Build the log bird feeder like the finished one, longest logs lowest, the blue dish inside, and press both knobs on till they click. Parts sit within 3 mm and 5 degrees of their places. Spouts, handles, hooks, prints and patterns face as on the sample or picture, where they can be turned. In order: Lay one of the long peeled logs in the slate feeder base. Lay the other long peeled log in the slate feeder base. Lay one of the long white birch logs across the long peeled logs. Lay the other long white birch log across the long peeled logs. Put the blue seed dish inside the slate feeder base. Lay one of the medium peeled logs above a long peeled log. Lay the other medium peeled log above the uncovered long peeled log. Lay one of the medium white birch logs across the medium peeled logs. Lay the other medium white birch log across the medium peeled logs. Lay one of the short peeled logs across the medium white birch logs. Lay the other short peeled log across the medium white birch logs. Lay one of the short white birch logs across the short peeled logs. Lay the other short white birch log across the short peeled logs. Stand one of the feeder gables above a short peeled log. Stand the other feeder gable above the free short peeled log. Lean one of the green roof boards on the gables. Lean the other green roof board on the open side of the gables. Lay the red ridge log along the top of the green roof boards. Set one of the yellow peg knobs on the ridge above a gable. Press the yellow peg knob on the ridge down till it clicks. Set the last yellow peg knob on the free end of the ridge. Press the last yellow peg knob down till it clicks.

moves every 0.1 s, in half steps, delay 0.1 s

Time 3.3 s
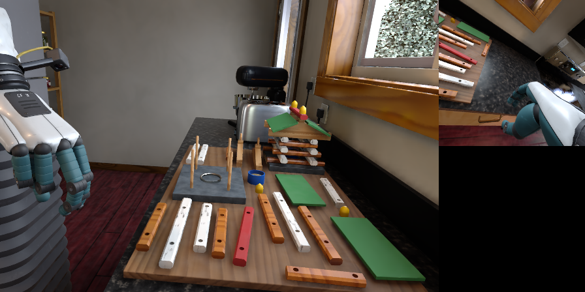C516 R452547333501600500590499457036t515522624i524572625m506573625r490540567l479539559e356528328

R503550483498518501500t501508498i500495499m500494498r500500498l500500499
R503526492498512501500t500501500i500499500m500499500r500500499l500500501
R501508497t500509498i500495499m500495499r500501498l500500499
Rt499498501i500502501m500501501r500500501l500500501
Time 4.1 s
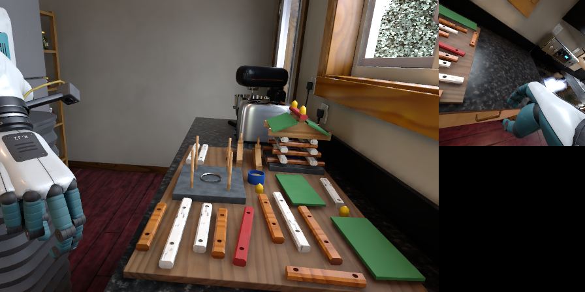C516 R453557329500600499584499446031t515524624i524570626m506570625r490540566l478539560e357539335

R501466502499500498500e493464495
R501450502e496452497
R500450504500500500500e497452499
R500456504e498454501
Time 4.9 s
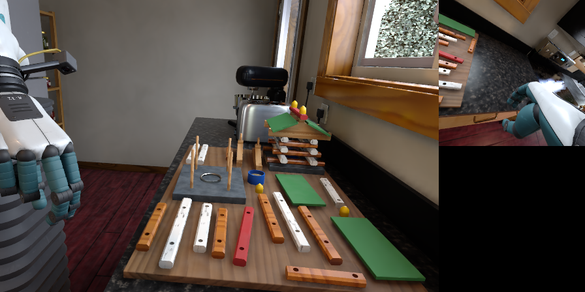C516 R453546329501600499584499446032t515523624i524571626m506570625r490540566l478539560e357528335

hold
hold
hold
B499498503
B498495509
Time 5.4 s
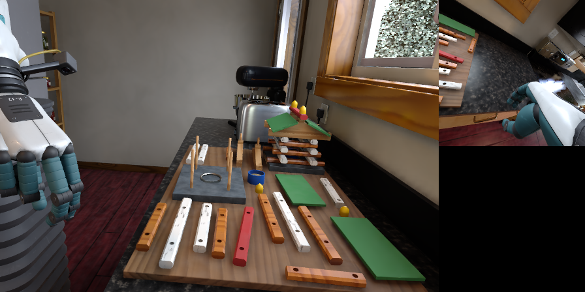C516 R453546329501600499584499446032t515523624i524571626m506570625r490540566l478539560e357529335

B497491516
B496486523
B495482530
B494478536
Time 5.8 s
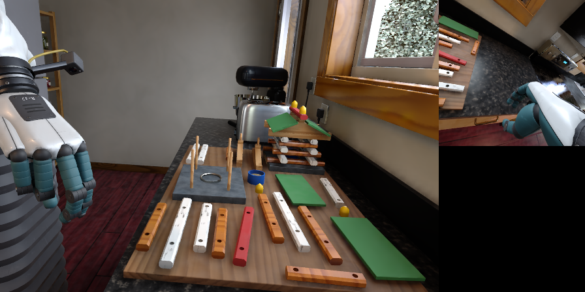C516 R456545331501600499586499450032t515523624i524571626m506570625r490540566l478539560e360528332

B494474542
B493470548
B492467555
B491465559
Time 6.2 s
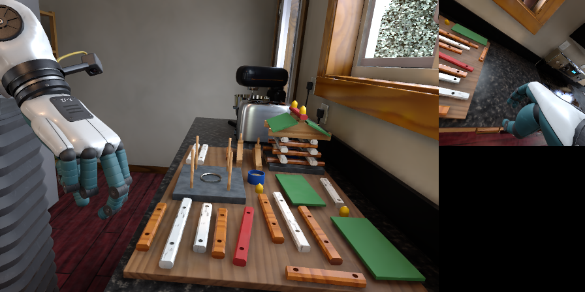C516 R467545335501600499592499460032t515523624i524571626m506570625r490540566l478539560e371528325

B490462564
B490459567
B490458570
B490456573
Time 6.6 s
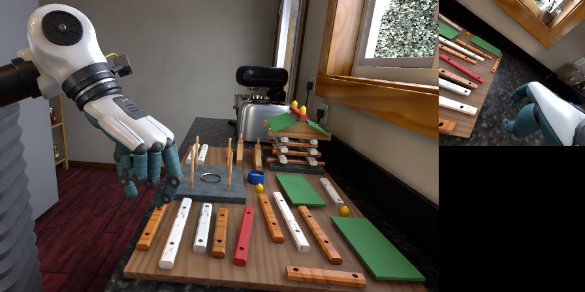C516 R481545344501600499597499477032t515523624i524571626m506570625r490540566l478539560e389528317

B489455574
B489453576
B489453577
B490454577
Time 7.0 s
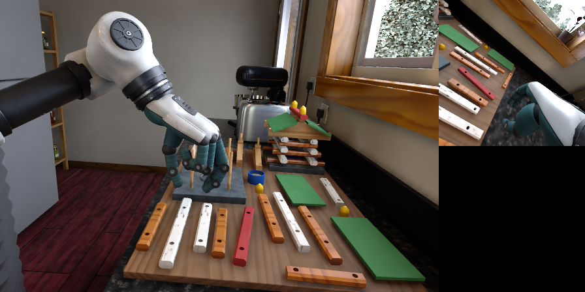C516 R496545357501600499600499498032t515523624i524571626m506570625r490540566l478539560e412528312

B489454576
B489455575
B490457572
B491459568
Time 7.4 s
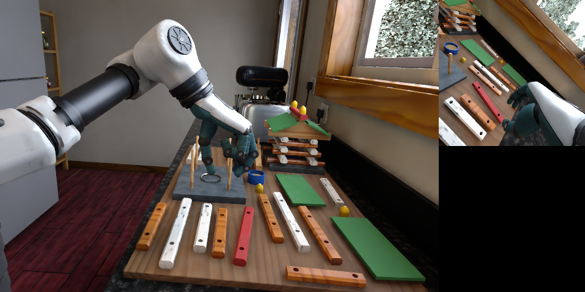C516 R509545374501600500598499520032t515523624i524571626m506570625r490540566l478539560e436529312

B490460565
B490463561
B491466557
B492468552
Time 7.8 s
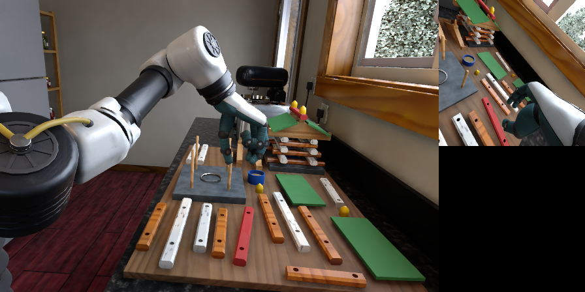C516 R516545391501600500593499538032t515523624i524571626m506570625r490540566l478539560e456529316

B493471547
B494475541
B495480535
B495484528
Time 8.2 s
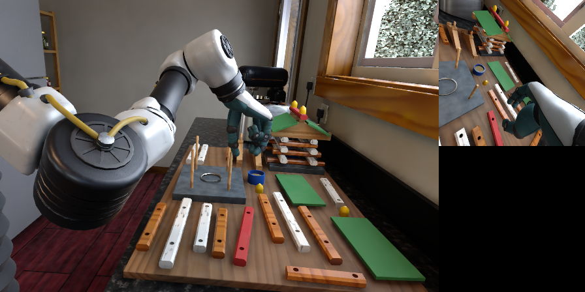C516 R520545404501600500586499550032t515523624i524571626m506570625r490540566l478539560e470529322

B496488520
B498492513
B499496507
hold
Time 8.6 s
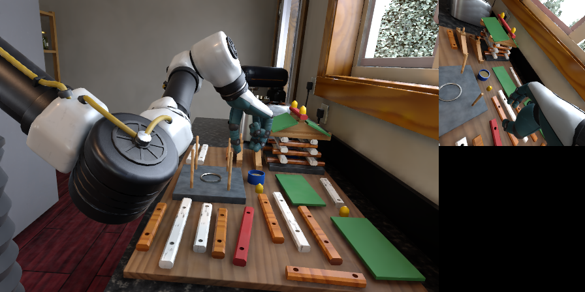C516 R520545410501600500583499556032t515523624i524571626m506570625r490540566l478539560e477529325

hold
hold
hold
hold
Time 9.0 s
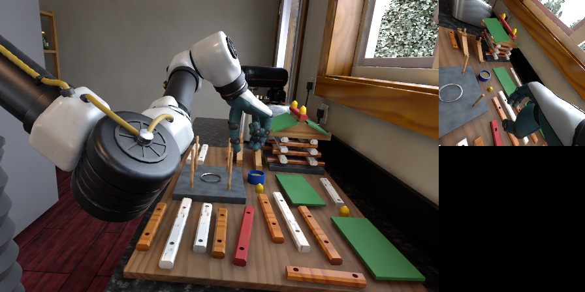C516 R520545411501600500583499556032t515523624i524571626m506570625r490540566l478539560e477529325

R506508499500508500500
R515520499500516500500
R526538498500528500500
R538552494501538497500
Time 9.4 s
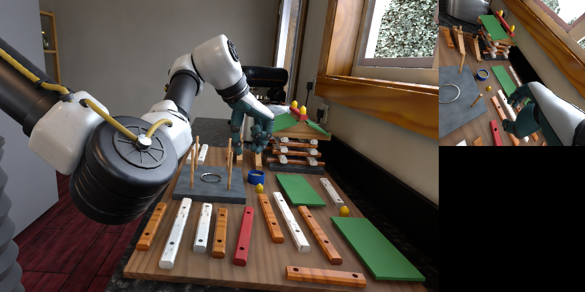C516 R522547410501600500586499552032t515523624i524571626m506570625r490540566l478539560e476531327

R548570493501550497500
R554580491501554497500
R547580492499550498500
R537572493499540498500
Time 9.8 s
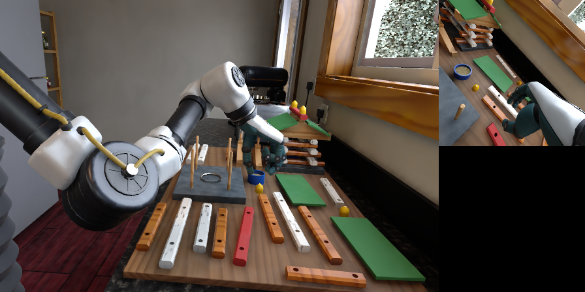C516 R531561409502600501597498523032t515523624i524571626m506570625r490540566l478539560e468541337

R521554496501524497500
R508538498
R501516497
R496506497500502500500
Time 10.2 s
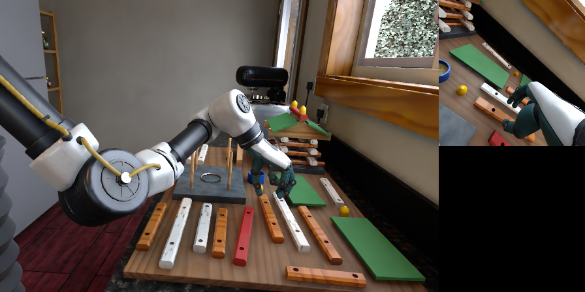C516 R537573408503600500600497505032t515523624i524571626m506570625r490540566l478539560e463545344

R497496499
hold
hold
hold
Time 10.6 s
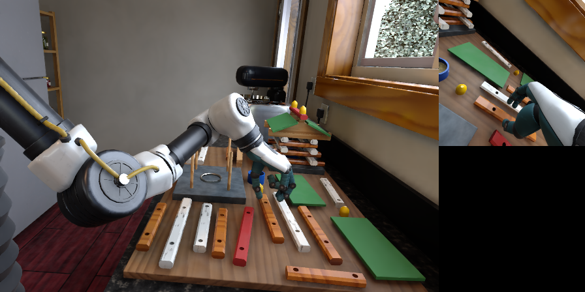C516 R537574408502600500600498504032t515523624i524571626m506570625r490540566l478539560e463545344

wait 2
R496494500
R496492500
hold
R497496499
hold
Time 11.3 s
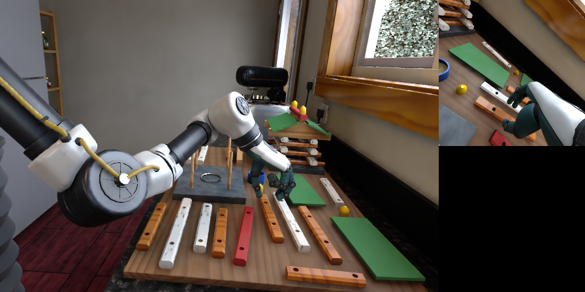C516 R536573408502600500600498504032t515523624i524571626m506570625r490540566l478539560e463545344

hold
R499510498499500516500
R500522496498500532500
R503524496498500535500
R501520497498500528500
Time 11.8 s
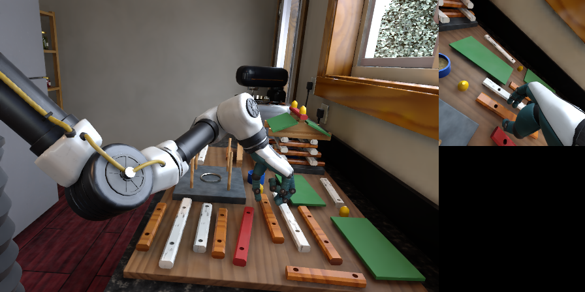C516 R536577407489599500599511504032t515523624i524571626m506570625r490540566l478539560e465544346

R499516498
R497512499
R507506501500500500500
R518500500
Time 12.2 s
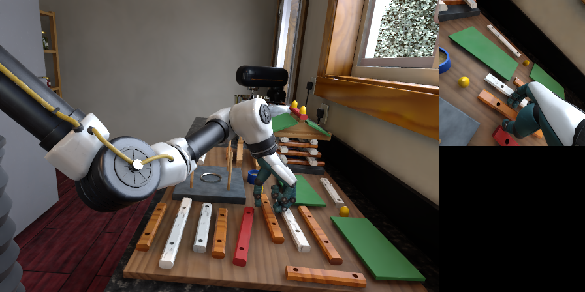C516 R536580407480598499598520504032t515523624i524571626m506569625r490540566l478539560e467541348

R520498499
R513498500m501503501
R497498499
R481494498500500496500
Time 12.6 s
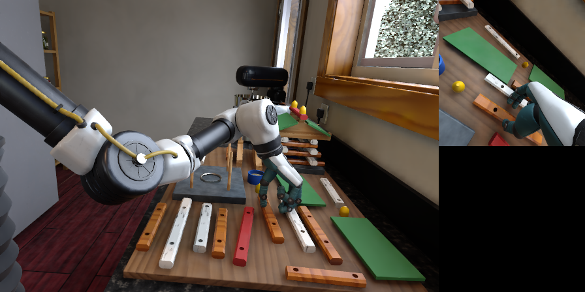C516 R540580407480598499598520504031t515523624i524571626m506568625r490540566l478539560e468540350

R475488499502500468500m500503501
R477482498503500440500m500501500
R478486500503500436500m500499500
R482494500503498449500
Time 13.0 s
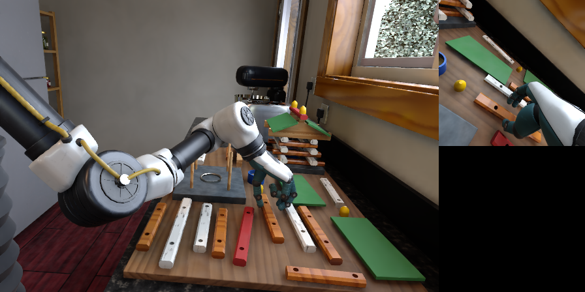C516 R537579407505600500600495504033t515523624i524571626m507572626r490540566l478539560e462546344

R491506500502500470500
R496512500500500487500
R491508500
R485502501
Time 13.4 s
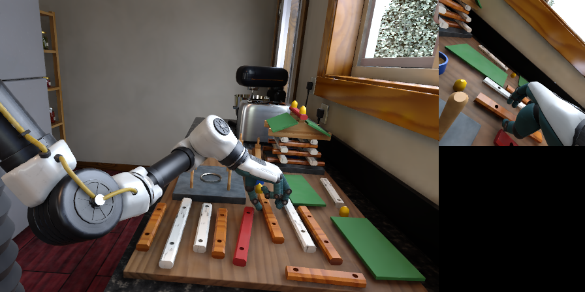C516 R536580407523597501597477504032t515523624i524571626m507570626r490540566l478539560e455551341

R482496500
R487496500
R497494499
R509496500501500502500
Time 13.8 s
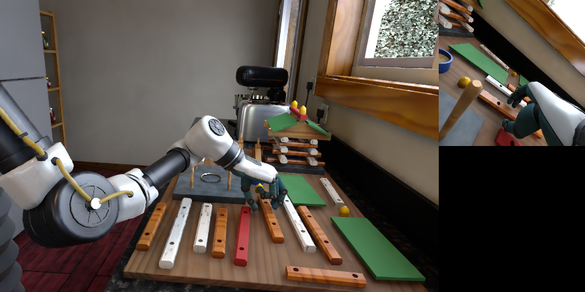C516 R534580407523597501597477504032t515523624i524571626m507570626r490540566l478539560e453552340

R516496501500500509500
R514500502498500519500
R510506502498500528500
R506512499499500530500
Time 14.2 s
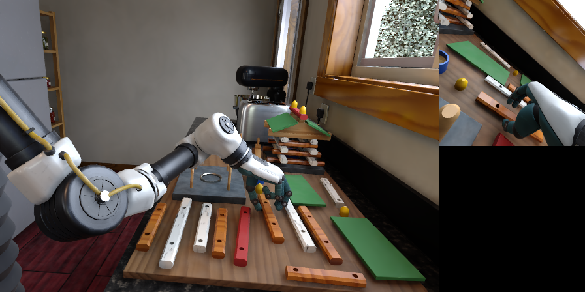C516 R537581407515599500599485504032t515523624i524571626m507570626r490540566l478539560e456550342

R502512499500500522500
R497506499
R496502500
hold
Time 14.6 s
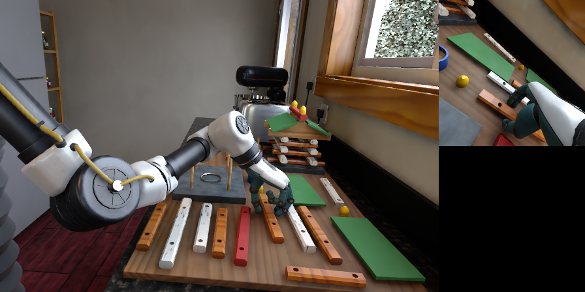C516 R537583407502600500600498504032t515523624i524571626m507570626r490540566l478539560e460548344

hold
Rt500504500i500494499m500494499
hold
Rt500505500i500495500m500494500
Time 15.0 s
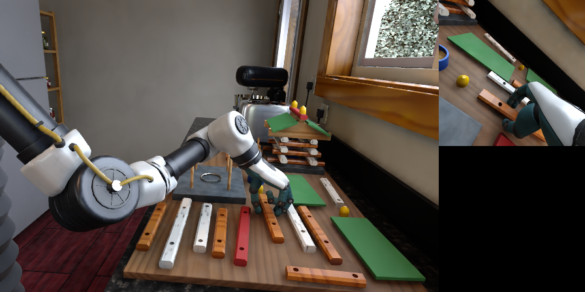C516 R537583407502600500600498504028t515524624i524568625m507567625r490540566l478539560e460548344

Rt500504500i500496500m500495500
Rt500504500i500496500m500495500
Rt500500499i500495500m499500500
Rt500505499i500499500m499498499
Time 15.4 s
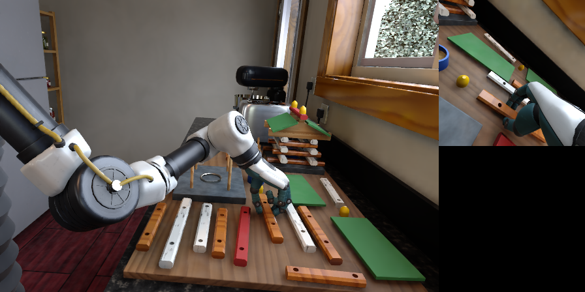C516 R537583407502600500600498504021t515527625i524563625m507563626r490540566l478539560e460548344

Rt501514496i499496498m499494497r500501498l501500498
Rt502523494i498492497m500490496r500500497l501500497
Rt502524492i498490496m500489495
R498490501r500500497l501500497
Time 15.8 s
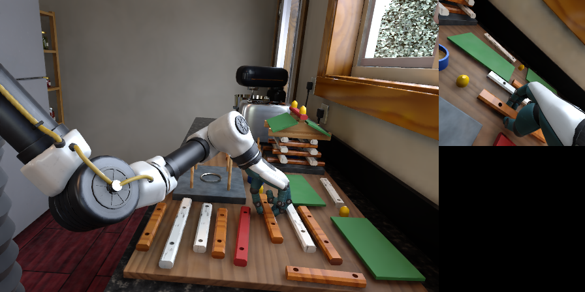C516 R537584407502600500600498504019t515529624i523563625m506563625r490540564l479539558e460548344

R498476501t502522493i499489497r500500497
R498456501m499488495l501500498
R496442502500498500500r500500497l500500498
R491426509500492500500
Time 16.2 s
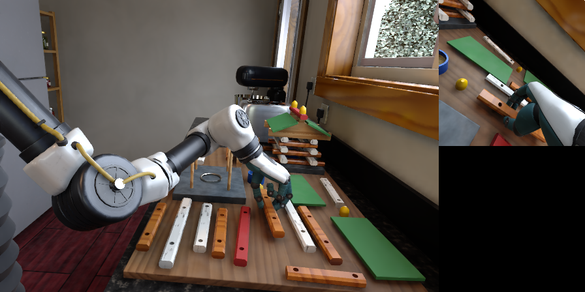C516 R537579407502600500600498504019t515529624i524563625m507563625r490540561l479539555e461547344

R483406520500484500500r500501497l500500498
R470398538500470500500
R457398553500458500500
R447410568500446500500r500501498l500501499
